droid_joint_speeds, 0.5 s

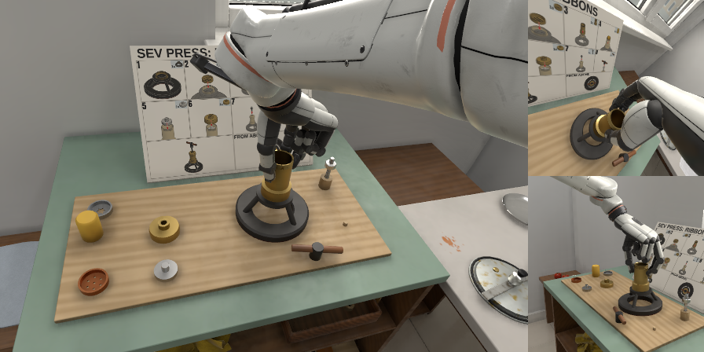R joints 2 34 78 -58 65 65, 763 -134 150, 0 1 -100, 42 -91 -1, 41, tips 20 33 176, 34 95 178, 9 96 177, -15 61 79, -31 59 72. Torso joints 456. Camera 343 163 559, 64 -40 -65, -46 -88 10

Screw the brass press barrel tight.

[-0.06, 0.55, -0.92, -0.39, 1.35, 0.25, 0.81, 0.005, 0.000, 0.001, 0.000, 0.000, 0.000, 0.000, 0.000, 0.000, 0.000, 0.000, 0.000, 0.000, 0.000, 0.000, 0.000]
